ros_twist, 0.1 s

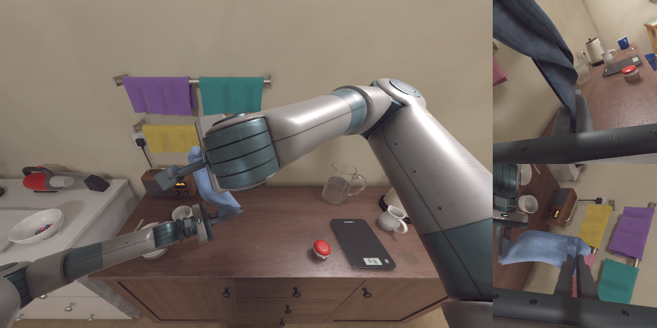R 503 106 576, 78 38 -50, 45 23 87, 7. L 560 31 286, 44 -90 -8, -85 -38 -37, 5. Base. Head 0 35. Camera 143 2 801, 82 0 -58, 0 -100 0

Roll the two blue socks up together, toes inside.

right_twist: {linear: {x: 0.001, y: -0.011, z: -0.006}, angular: {x: -0.39, y: -0.20, z: 0.30}}
right_gripper: {position: 0.006}
left_twist: {linear: {x: 0.000, y: 0.000, z: 0.000}, angular: {x: 0.00, y: 0.00, z: 0.00}}
left_gripper: {position: 0.005}
cmd_vel: {linear: {x: 0.000, y: 0.000}, angular: {z: 0.00}}
head: {pan: 0.00, tilt: 0.00}
